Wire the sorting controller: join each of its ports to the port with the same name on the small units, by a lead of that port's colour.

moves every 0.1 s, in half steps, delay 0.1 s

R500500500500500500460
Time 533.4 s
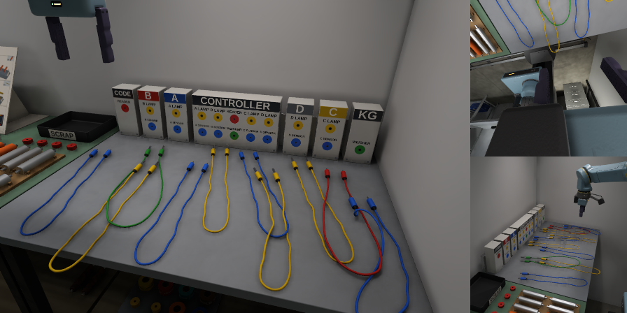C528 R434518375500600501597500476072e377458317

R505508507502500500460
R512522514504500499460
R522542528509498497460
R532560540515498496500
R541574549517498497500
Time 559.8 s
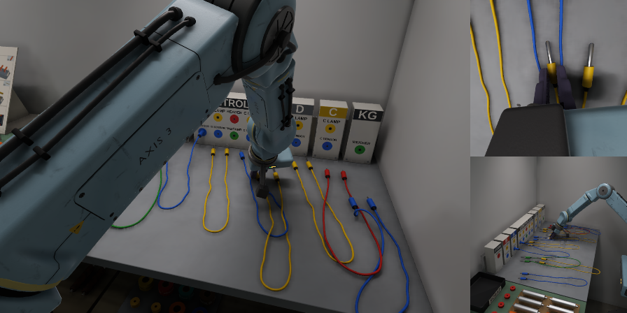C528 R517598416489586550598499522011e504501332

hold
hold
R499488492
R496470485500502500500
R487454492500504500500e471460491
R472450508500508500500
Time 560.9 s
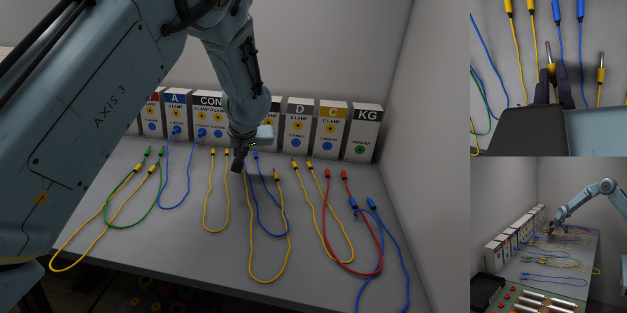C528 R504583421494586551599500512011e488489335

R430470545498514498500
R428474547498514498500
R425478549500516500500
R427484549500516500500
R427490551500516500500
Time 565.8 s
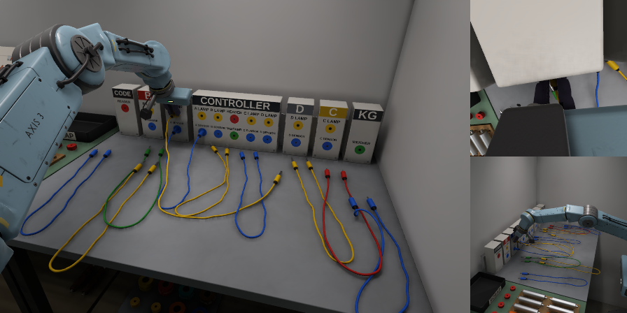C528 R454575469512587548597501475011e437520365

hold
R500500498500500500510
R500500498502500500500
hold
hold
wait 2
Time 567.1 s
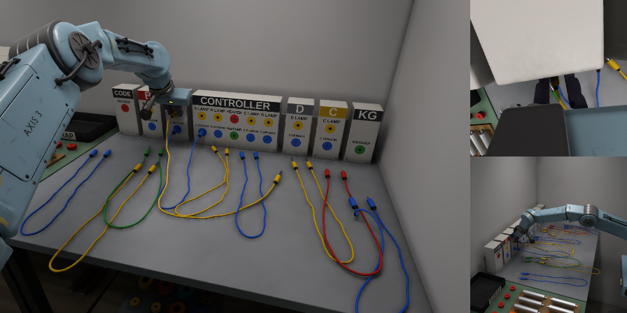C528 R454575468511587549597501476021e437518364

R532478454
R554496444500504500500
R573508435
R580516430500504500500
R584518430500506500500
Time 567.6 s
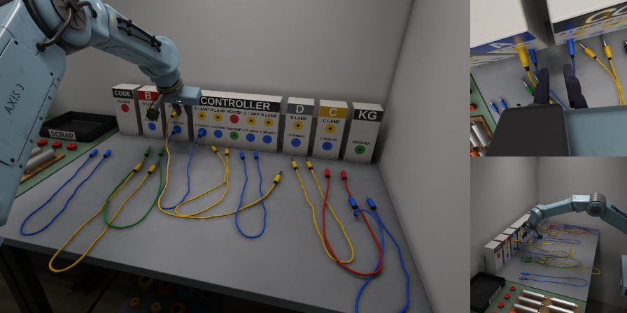C528 R465571456512586549596501473021e440501356

R584518430
R584516428500504500500
R584516428500506500500
R582518428
R584518430500504500500
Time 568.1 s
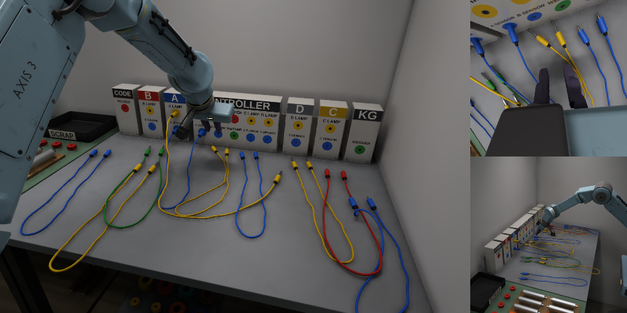C528 R488576437515586549595501469021e454490348

R584516430500506502500
R582518430
R582518428500504500500
R582518430500504500500
R575514435500504500500
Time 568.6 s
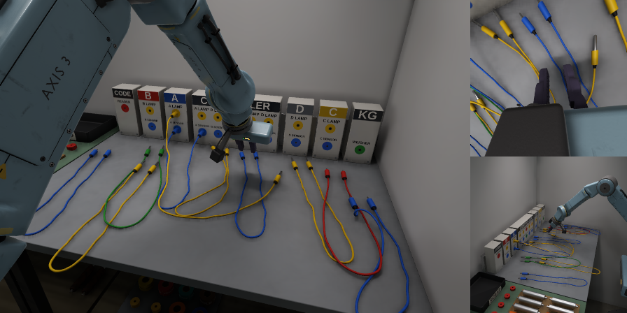C528 R511581418517586548594502465021e474485338

R563512445500504500500
R545510461
R525506482
R509502491
R500500498
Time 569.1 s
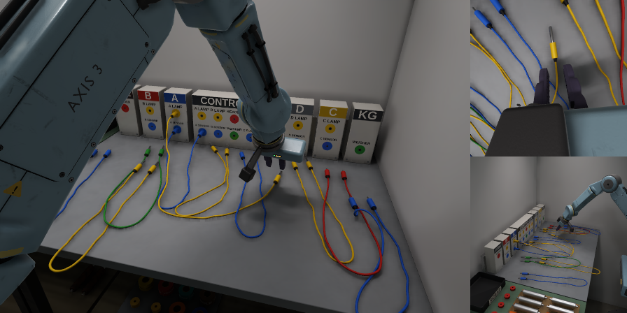C528 R526584406518586548593502463021e487484330

hold
hold
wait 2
R500500502
hold
hold
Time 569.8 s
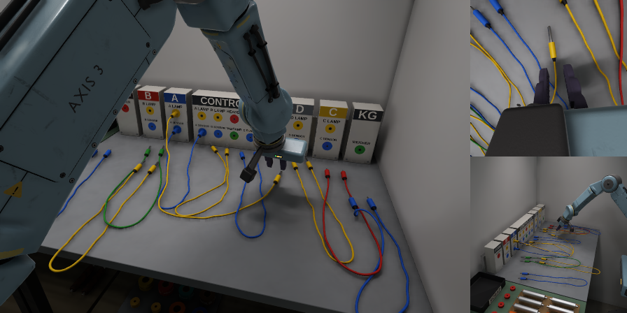C528 R526584406518586548593502463021e487484330

R500502502500502500500
R503514507
R506528515
R511542522498502500500
R510552526498504500500
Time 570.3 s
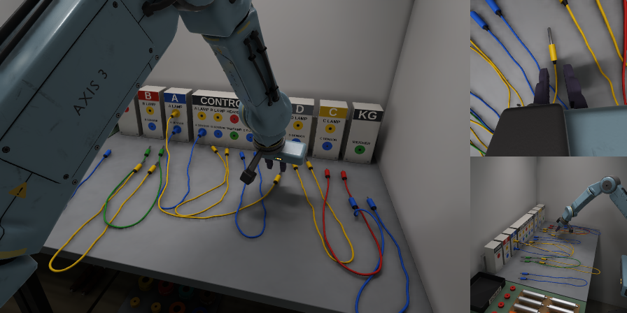C528 R527587407518586548592502462021e488487332

R508546524
R507532517
R506522513
R504520511
hold
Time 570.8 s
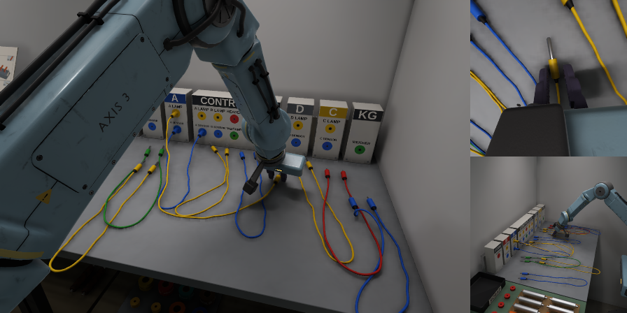C528 R529597413519586547592501460021e490496339

hold
hold
R500502500500500500479
R500500500
hold
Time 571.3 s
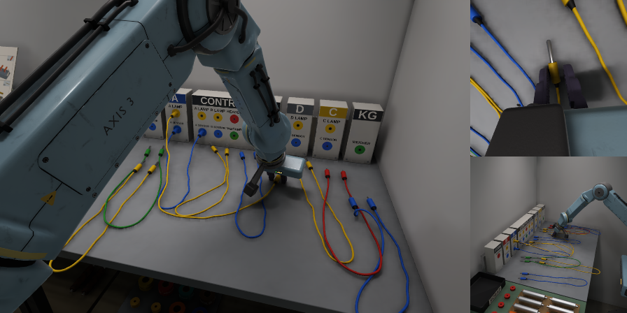C528 R529599414519586547592501460020e490497340

hold
hold
hold
hold
hold
R495484495
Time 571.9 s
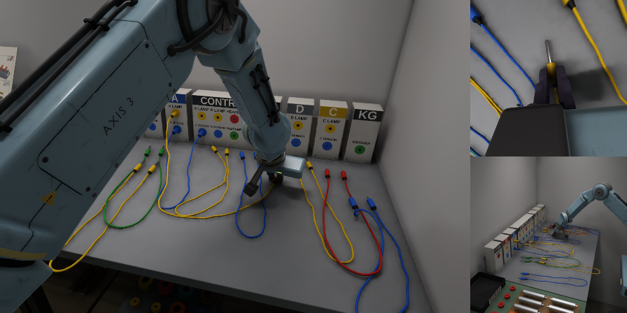C528 R529599414519586547592501460011e490497340

R487468490
R470454499500498500500
R451450516500496500500
R433450536500494500500
R426456547500494500500e421484524
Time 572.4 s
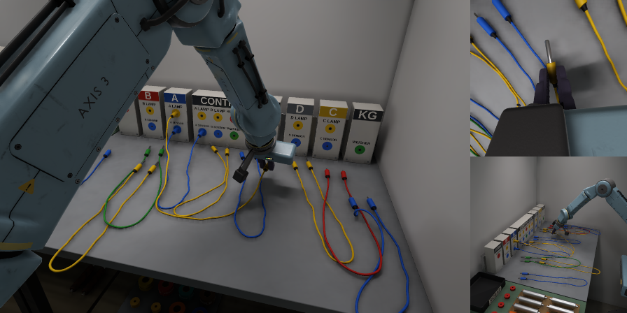C528 R521588415518586547592501462011e484490338

R424460555500494498500e419492527
R419462560500494498500e425496524
R420468558500494500500e433502524
R417476560500492500500
R417482562500492500500
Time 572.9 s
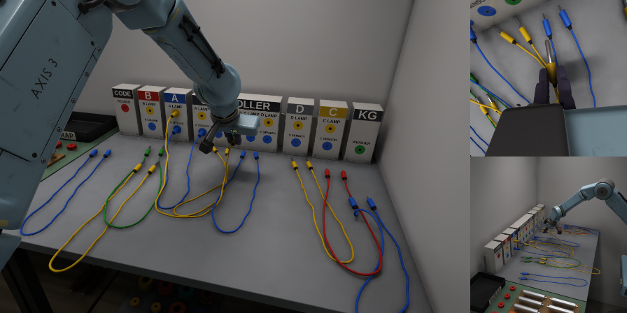C528 R499578430516586548595501468011e464488344

R419488562500492500500
R419492562500492500500
R424494559500494498500
R439496555502494498500
R456498550
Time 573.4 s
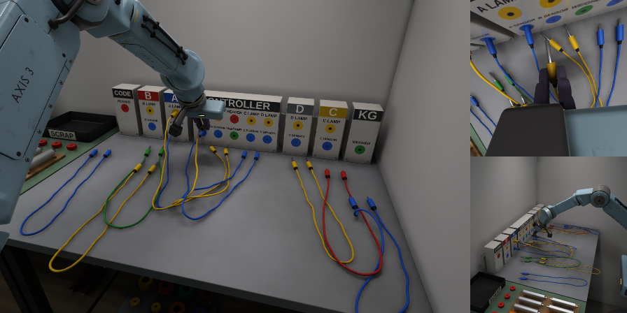C528 R478576446513586549597500474011e448494351

R477500541
R489500533
R497500520
hold
hold
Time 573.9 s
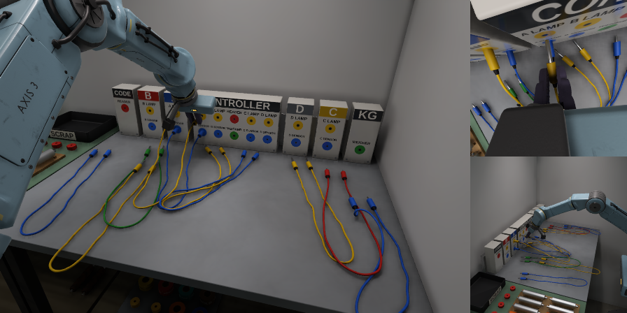C528 R473576454512586550597500475011e445502356

hold
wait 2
R500500502496500501500
R501500506494500501500
R502500511
R502500511
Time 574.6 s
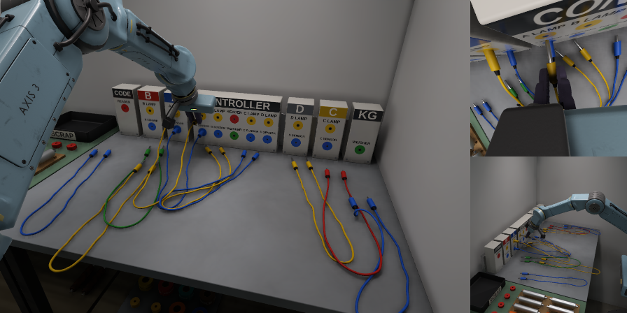C528 R473575455512587548597500475011e445503357

R504500511
R504500513
R504502513
R504502511500500500500
R502500511
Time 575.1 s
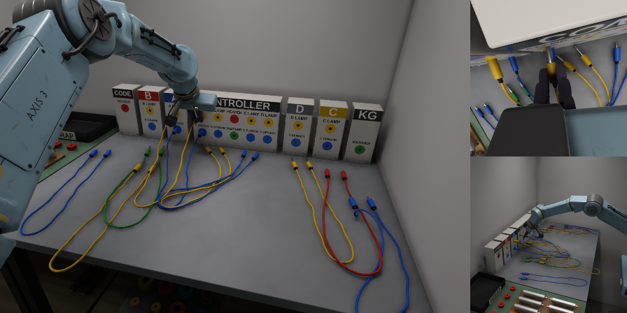C528 R474575458512587548597500476011e446506359

R504500513
R504500515
R504500515
R504500515
R505502517
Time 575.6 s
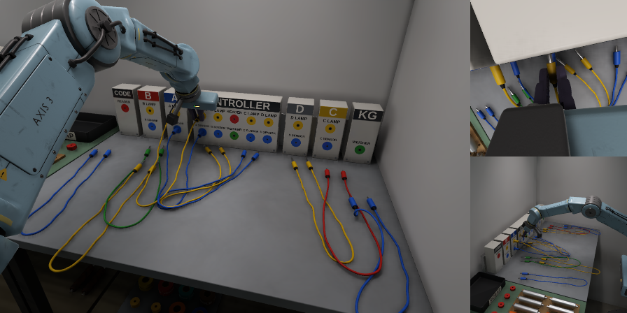C528 R474575460512588547597500475011e447510361

R507502519
R506502523
R505502521
R505502519
R505502519
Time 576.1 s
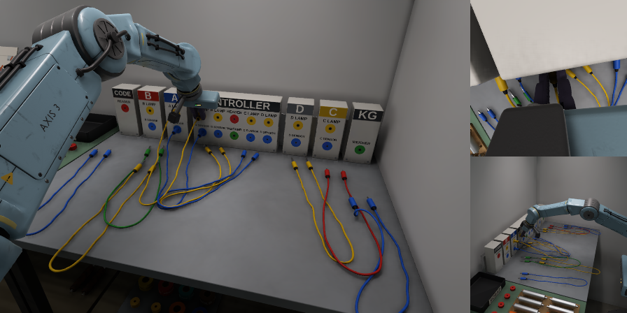C528 R475575463512588547597500475011e448514362

R502502502500500500500
hold
hold
hold
hold
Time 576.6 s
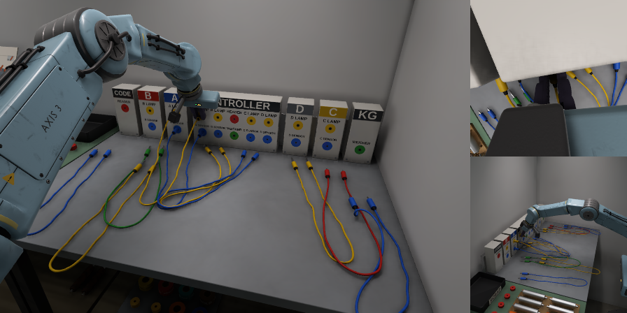C528 R475575463511588546597500475011e448514363

hold
R500500500
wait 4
R500500500500500500510
R500500500500500500509
hold
hold
R500494498
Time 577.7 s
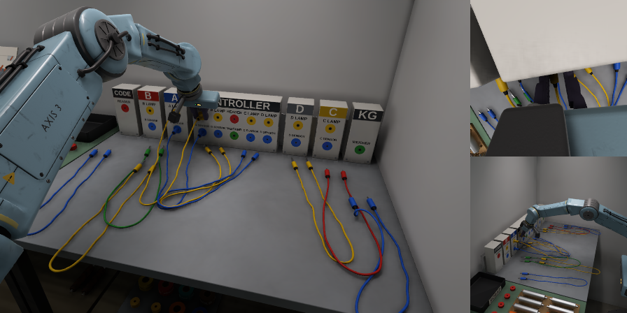C528 R475575463511588546597501475021e448513362

R497482491502500498500
R499470482
R507468471
R526482464500502500500
R551504460502508500500
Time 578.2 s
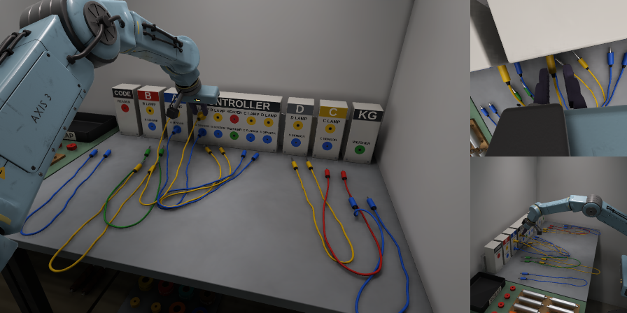C528 R475570459512587547597500475021e447506359

R567522458502510500500
R578532456502510500500
R582532454502510500500
R585534453502512500500
R580534454502512500500
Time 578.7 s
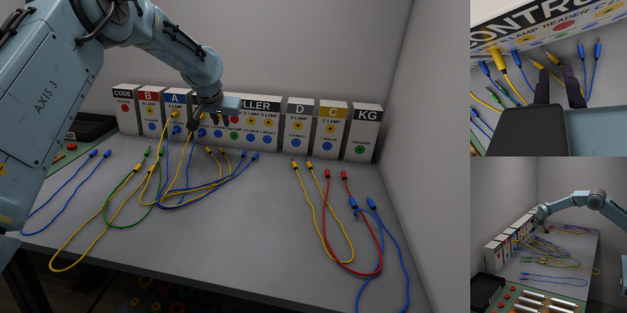C528 R493575448516586548595501467021e456500355

R578532456500510500500
R565526464500508500500
R547518473502506500500
R525510486502504500500
R511504494
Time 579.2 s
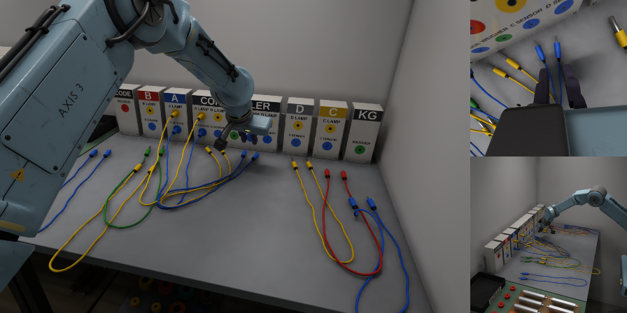C528 R513583437520586548591502459021e468499352

hold
hold
hold
R503514507
R506530515498502500500
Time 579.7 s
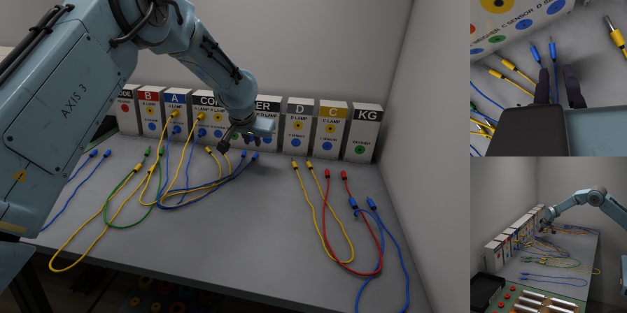C528 R513584437520586547591502459021e468499352

R509546522498504500500
R510552526498504500500
R511544522500504500500
R507534517
R506522511
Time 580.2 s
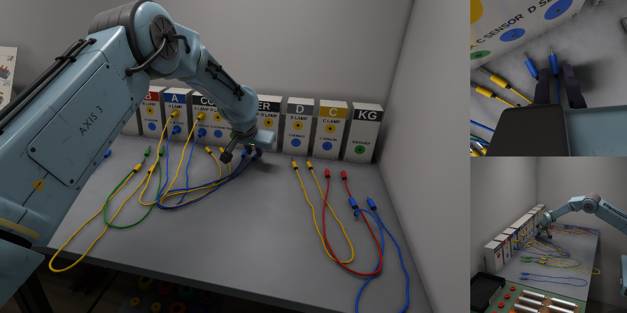C528 R516595443521586546590501456021e469510358

R505520509
R503512505
hold
R500500500
R500500500500500500479
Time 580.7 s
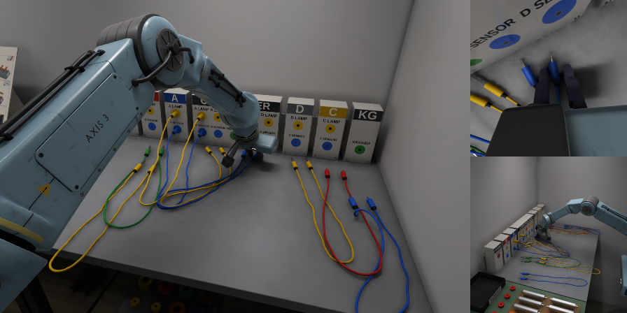C528 R517599444522586546590501456021e470515359

R500500500
hold
hold
hold
hold
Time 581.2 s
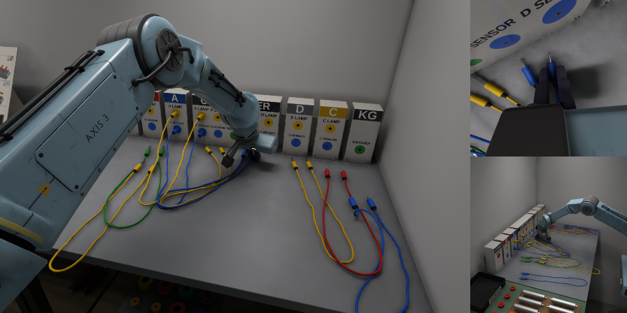C528 R517599444522586546590501456011e470515359

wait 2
R497486493
R498472486
R507466481498498498500
R519472481499496496500
R533480485497492491500
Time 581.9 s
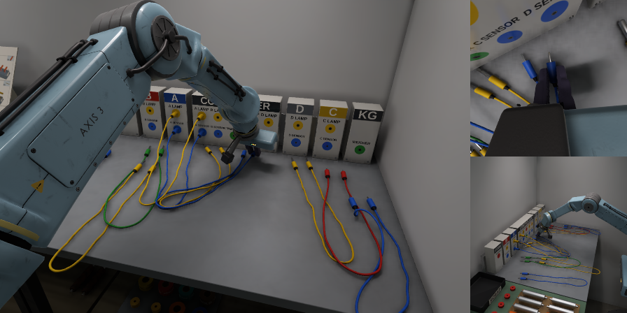C528 R517594442522586546590500456011e470510357

R545486487496488489500
R563492488494484485500
R579492484495480483500
R573494485494482485500
R558494491494484487500
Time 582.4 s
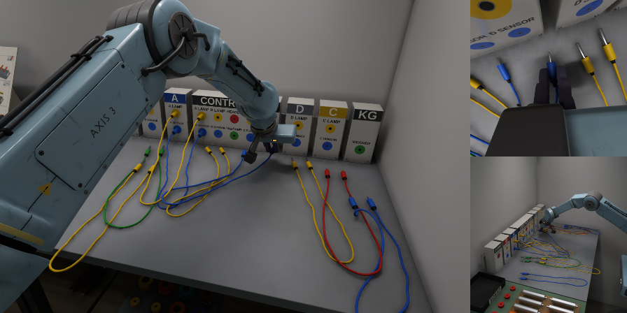C528 R531590438526585546594488468011e478509354

R542496503496490489500
R539498510499496494500
R532500517500498498500
R523498520
R512500514
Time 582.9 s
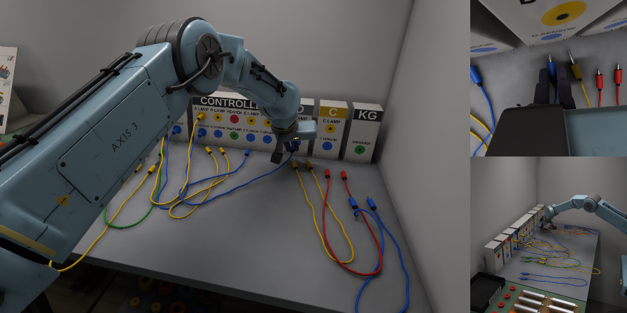C528 R544589439529584545595480476011e486516354

hold
R500500500
hold
hold
R500500502498500500500
R501500506
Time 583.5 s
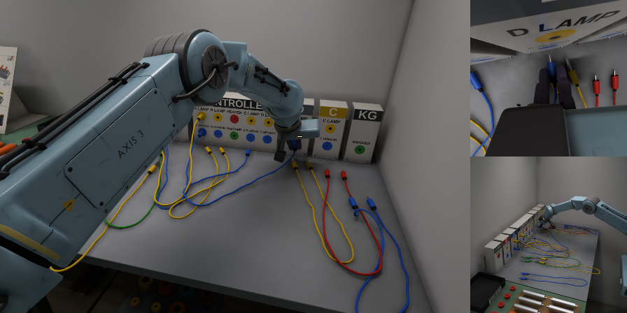C528 R546589441529584546595480476011e487519355

R502500511
R502500511
R502500511
R502502511
R504500513
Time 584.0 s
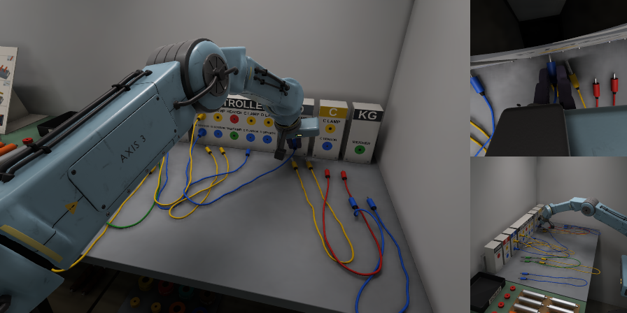C528 R546589443529584545595480477011e487522356

R504500513
R504500513
R504500515
R505500517
R505500517
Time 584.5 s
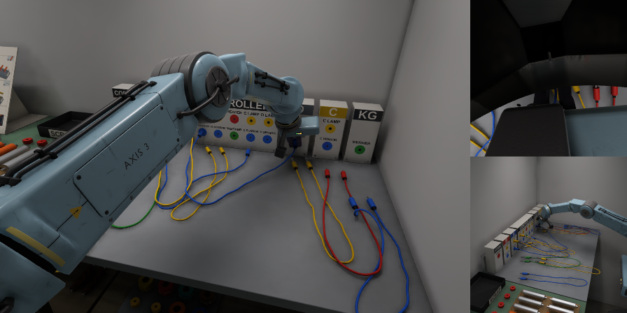C528 R547589446529585544595480476011e488527357

R505500521
R502502502500500500500
R500500502502498498500
hold
R500500502
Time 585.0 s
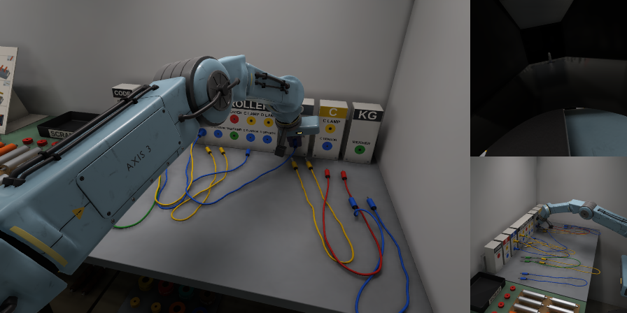C528 R547589446529585543595480476011e488528357

hold
hold
R500500502502498500510
R500500502502498498509
R500500500
hold
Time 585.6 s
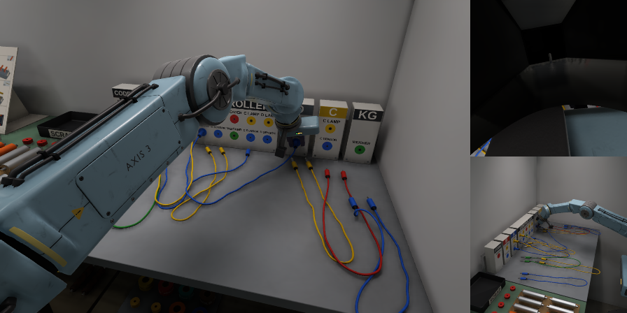C528 R547589446529585545595479477021e488527357

R498496498
R493486491
R484476485
R468472483502500502500
R454478484501500506500
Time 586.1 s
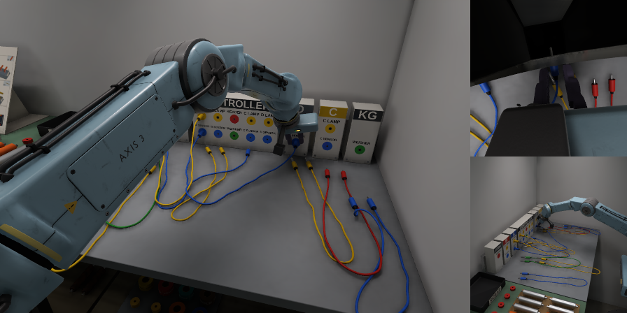C528 R544586444529584545595480477021e487522356

R437486488502498511500
R418496493504496513500
R408500493506496515500
R402500492506496515500
R406500491504496515500
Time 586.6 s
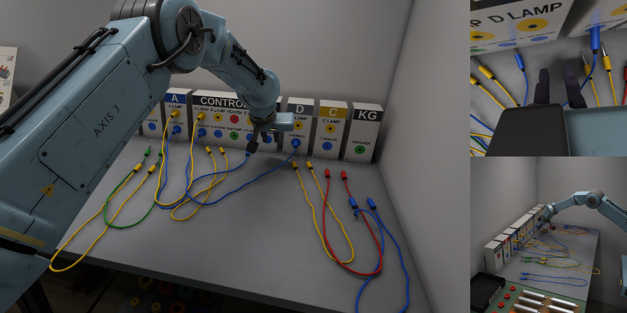C528 R524583441518585549597491479021e479507352

R414502494504496515500
R440500496502498511500
R462500496501498506500
hold
R496502499
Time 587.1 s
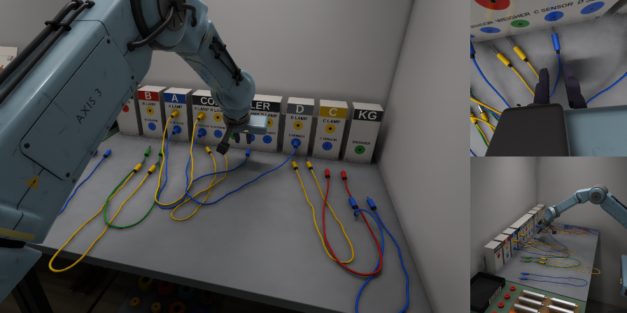C528 R506583439509585551598501481021e474498349

hold
R500500500
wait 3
R502500500
hold
hold
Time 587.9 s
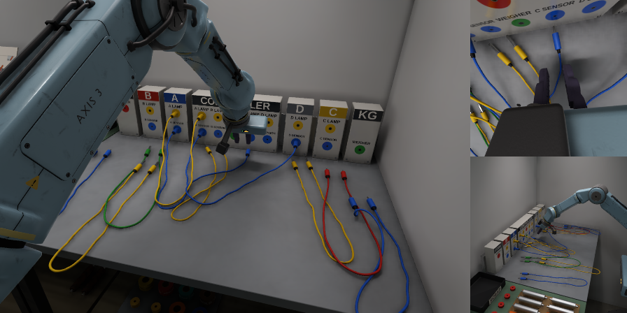C528 R506583439509585551598501481021e474498349

R502502500
R506510511500498500500
R515522523498496500500
R519542535498494502500
R520552540498494500500
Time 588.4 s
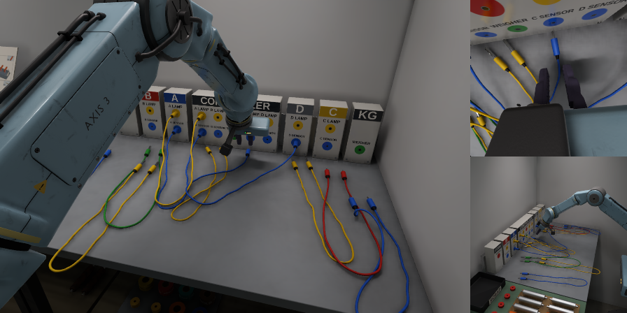C528 R509587443508586551599501483021e476502351

R515548535
R504536525
R502526514502500500500
R502522511
R501512506
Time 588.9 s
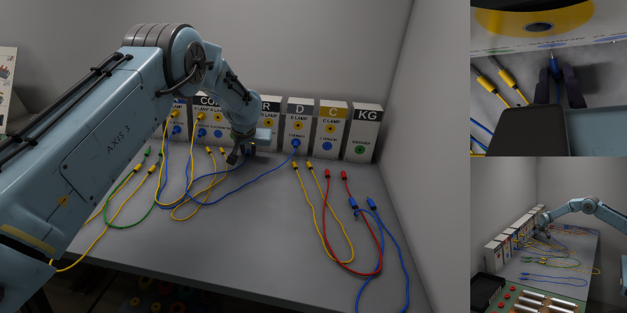C528 R511598450507586551599501485021e479516357

hold
hold
R500500500500500500479
hold
hold
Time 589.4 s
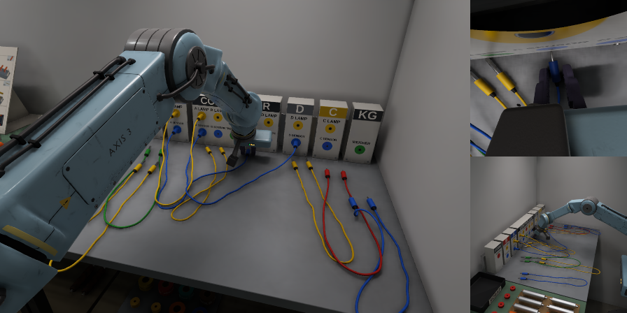C528 R511598450507586551599501485017e479518358

hold
hold
hold
hold
hold
R499484492
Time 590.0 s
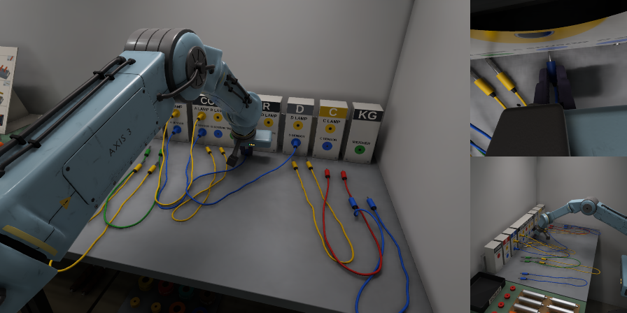C528 R511598450507586551599501485011e479518358

R503470480
R521460469500506500500
R538462464500510500500
R549472473500512500500
R550484490500512502500
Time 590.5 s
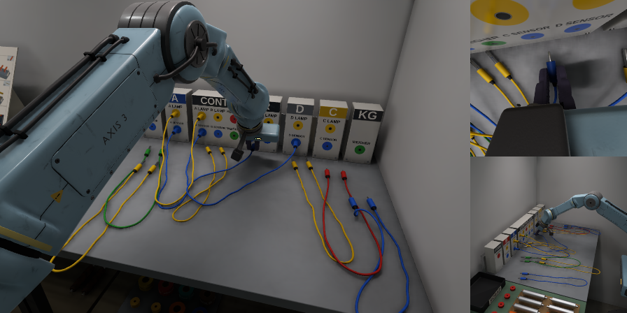C528 R517590444509586551598501481011e480509353

R539496508
R528498517
R514500512500500498500
hold
hold
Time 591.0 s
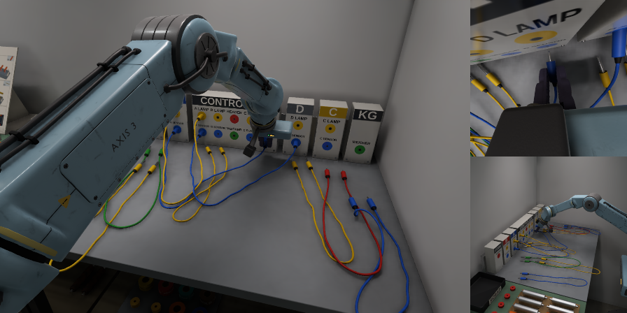C528 R525589446511586550597501476011e484513354

hold
R500500502
R499500504498500500500
R501500506
R503498509
R503500509
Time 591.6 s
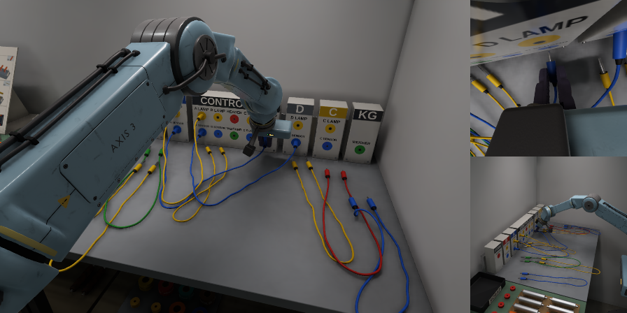C528 R524589446511586549597501476011e483514355

R502502511
R502500512
R504500513
R504500515500500500500
R504500515
